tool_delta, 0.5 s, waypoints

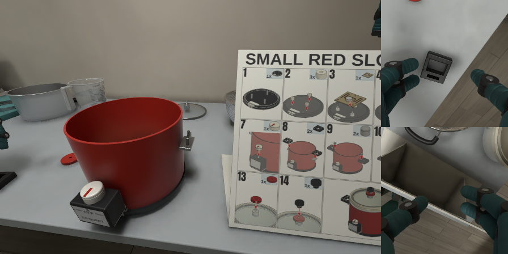R 325 -30 291, 0 100 0, 90 0 44, 40, tips 0 -29 146, 12 28 147, -12 28 147. L -406 184 221, 1 100 -1, 35 -1 -94, 64, tips 0 42 146, 12 -39 147, -12 -39 147. Base. Head -8 29. Camera 272, 0 48 88, 100 0 0

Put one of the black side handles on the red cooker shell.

R500500500t500500500i500500500m500500500 L484488527500500533501t500500499i500500500m500500500 B500500500
